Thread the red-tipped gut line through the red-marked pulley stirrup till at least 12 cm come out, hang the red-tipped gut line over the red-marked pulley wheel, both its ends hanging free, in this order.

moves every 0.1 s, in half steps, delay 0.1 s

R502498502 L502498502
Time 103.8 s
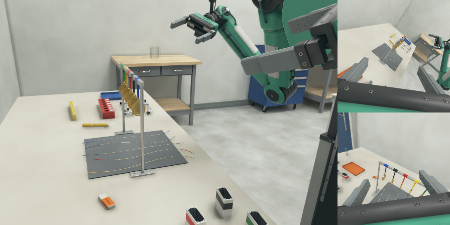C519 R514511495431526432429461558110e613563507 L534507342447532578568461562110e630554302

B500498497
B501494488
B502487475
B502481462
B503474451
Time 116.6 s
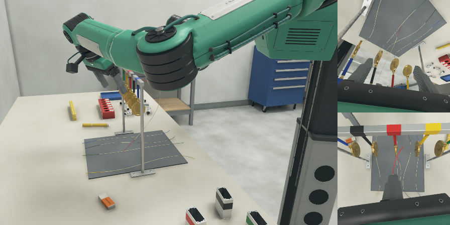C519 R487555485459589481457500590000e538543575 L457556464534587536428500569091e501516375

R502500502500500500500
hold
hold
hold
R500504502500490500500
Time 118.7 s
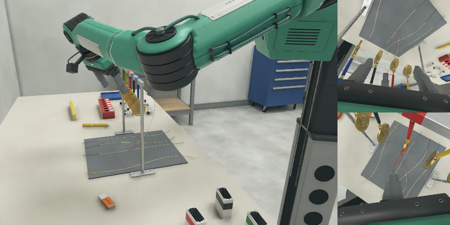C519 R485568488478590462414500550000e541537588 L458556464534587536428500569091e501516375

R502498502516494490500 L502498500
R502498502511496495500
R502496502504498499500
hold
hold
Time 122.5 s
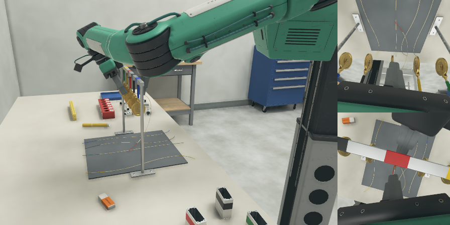C519 R477565483479596480431500572001e529535574 L463564478546588508483500599000e493515398

R502498500
hold
hold
R504498499500500500510 L502498498
R513494503 L492500493
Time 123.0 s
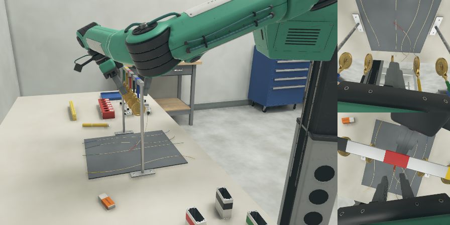C519 R477565483479596480431500572026e529535574 L463564478546588508483500599000e493515398

R524488507500500500511 L479502490
R536480513 L468504486498500502500
R542476515500500500510 L459506482
R545476517 L455514479499500504500
R544478515498500500505 L453524480499500506500
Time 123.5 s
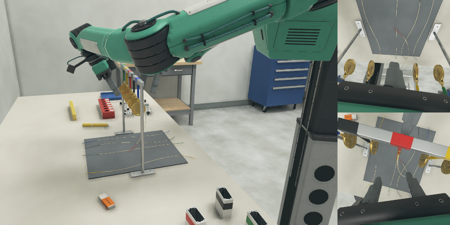C519 R485561485479596480431500572055e531535578 L455565475545589508483500598000e492513400

R541480518495504505500 L451536480498502509500
R536482523492506510500 L451544482498500509500
R527486529487510517500 L455548483498500511500
R521490532482514522500 L462550486498500511500
R520492535479514525500 L469552488498500511500
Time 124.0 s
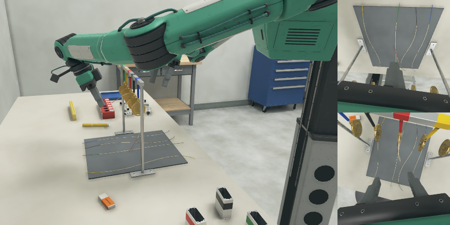C519 R493557491469592475435499576060e541537589 L442576470539592507483500599000e491513406

R519492533479514525500 L477552491498500509500
R517492529482512522500 L480552492498500509500
R513492522487510517500 L479552490498500509500
R506496511492506510500 L484546491500500508500
L488536492499500506500
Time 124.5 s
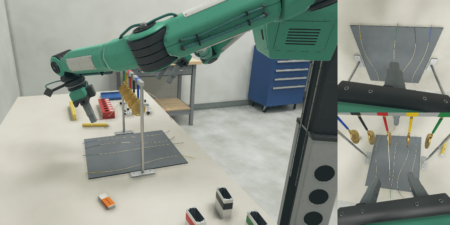C519 R497555499449579466444500583060e556540599 L436590468533594505483501599000e492516413

L495518497
L500504498
L502498498500500502500
hold
hold
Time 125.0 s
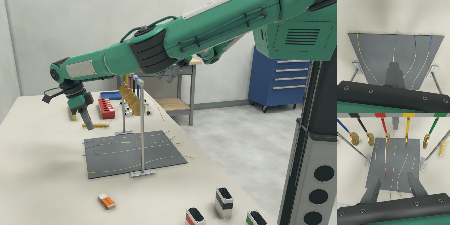C519 R497555499449579466445500583060e556540600 L434594467531595505484500599000e492517414

hold
L503498497
R502500498
hold
hold
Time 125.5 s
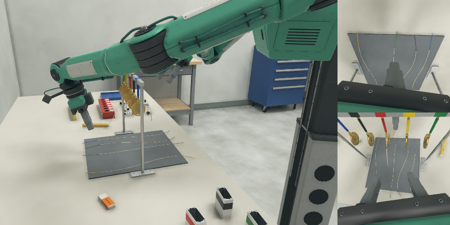C519 R497555499449579466445500583060e556540599 L434594467531595505483500599000e492517414

hold
hold
hold
hold
hold
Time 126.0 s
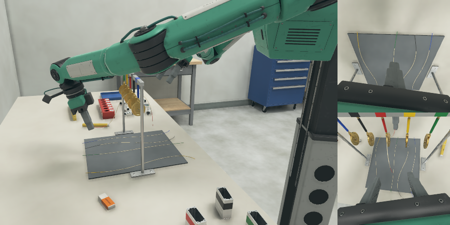C519 R497555499449579466445500583060e556541599 L434594467531595505483500599000e492517414

hold
hold
hold
hold
hold
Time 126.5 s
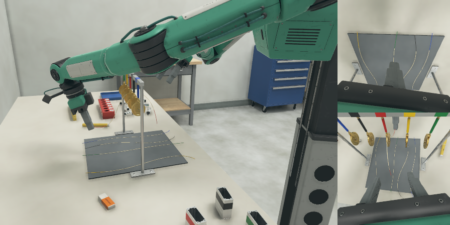C519 R497555499449579466445500583060e556541599 L434594467531595505483500599000e492517414

hold
hold
hold
hold
hold
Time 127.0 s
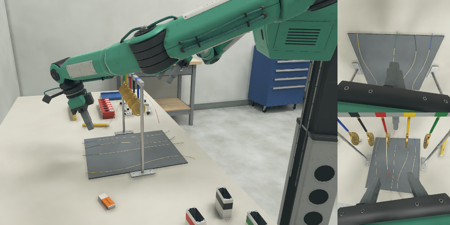C519 R497555499449579466445500583060e556541599 L434594467531595505483500599000e492517414

hold
hold
hold
hold
hold
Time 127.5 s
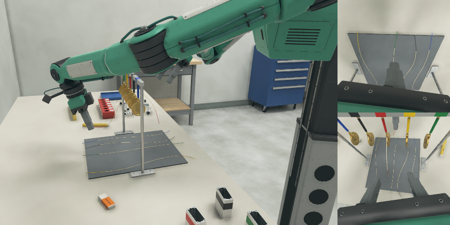C519 R497555499449579466445500583060e556540599 L434594467531595505483500599000e492517414

hold
hold
hold
hold
hold
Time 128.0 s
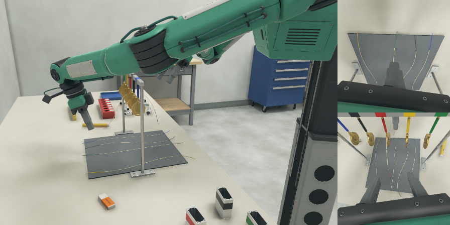C519 R497555499449579466445500583060e556541599 L434594467531595505483500599000e492517414

hold
hold
hold
hold
hold
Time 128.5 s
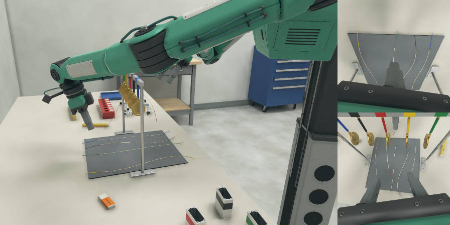C519 R497555499449579466445500583060e556541599 L434594467531595505483500599000e492517414

hold
hold
hold
hold
hold
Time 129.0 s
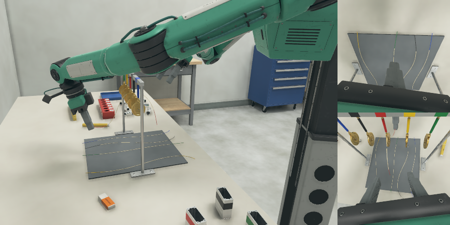C519 R497555499449579466445500583060e556541599 L434594467531595505483500599000e492517414

hold
L510490500
L517484502
hold
hold
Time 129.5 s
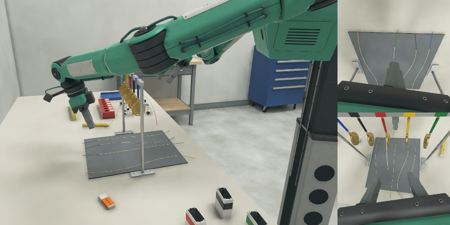C519 R497555499449579466445500583060e556540599 L436592468530595505484500599000e492517411

hold
hold
hold
L504496499
hold
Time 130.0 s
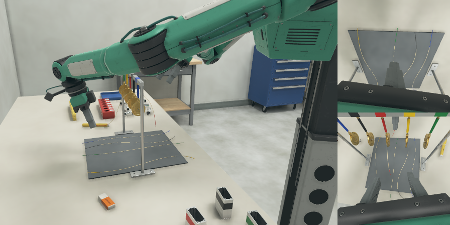C519 R497555499449579466445500583060e556541599 L436592468531595505483500599000e492517411

hold
hold
hold
L502498500500500500540
L504498499500500500540
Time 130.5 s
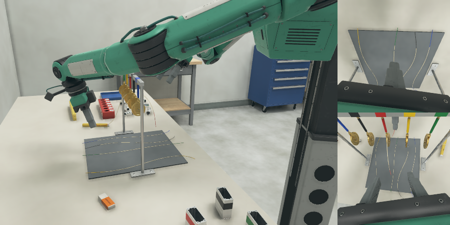C519 R497555499449579466445500583060e556541599 L436592468531595505483500599000e492517411

L504498499500500500540
L503498497500500500540
L502498498500500500527
hold
L500494498500500502509
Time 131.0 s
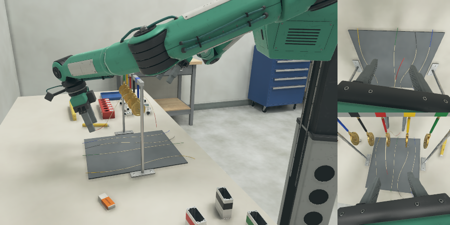C519 R497555499449579466445500583060e556541599 L436592468531595505483500599070e492517411

L493482495499500506500
L486468491498500511511
L481452488499500513500
L483438487497500515500
L489422486496498519500
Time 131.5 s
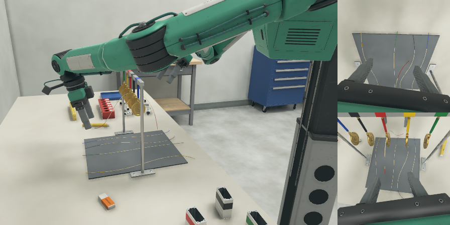C519 R497555499449579466445500583060e556540599 L432585466523597504484500599090e491513405

L498414482496500521500
L507412474497500523500
L519420463497500523500
L530428450497500523500e517480417
L537438445496500521500
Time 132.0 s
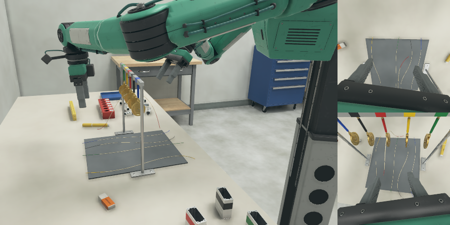C519 R497555499449579465444500583060e556540599 L433564459503600501483500599090e492504385

L534448450496500517500
L527462463497500513500
L515482482
hold
hold
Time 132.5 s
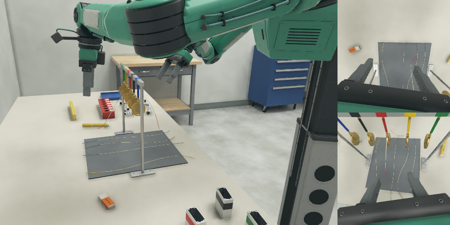C519 R497555498449579466445500583060e556540599 L439555450491600499483500599090e496502373

L502498502
hold
hold
hold
hold
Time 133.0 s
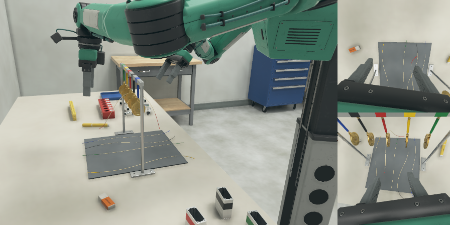C519 R497555498449579466445500583060e556540599 L439555450491600498483500599090e496502373

R502498500
hold
hold
hold
hold
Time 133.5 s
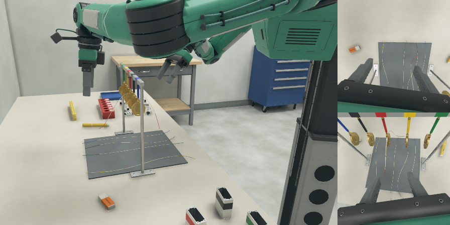C519 R497555498449579466445500583060e556540599 L439555450491600498483500599090e496502373

hold
hold
hold
hold
hold
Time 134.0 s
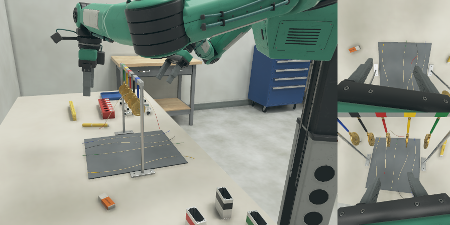C519 R497555498449579466445500583060e556540599 L439555450491600498483500599090e496502373

done
